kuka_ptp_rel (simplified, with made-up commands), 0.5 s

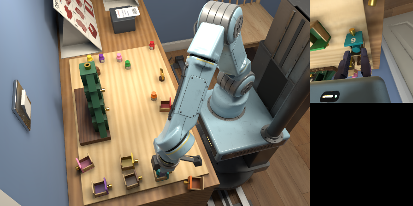R joints -22 24 23 110 -36 51 47, 440 288 869, 16 -1 -99, 2 100 -1, 26. Torso joints 380. Camera 552 618 1678, -16 -59 -79, -97 25 0

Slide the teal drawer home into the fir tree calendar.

PTP_REL {A1 -14.44, A2 -5.57, A3 -9.75, A4 10.78, A5 -17.33, A6 -10.89, A7 30.37}
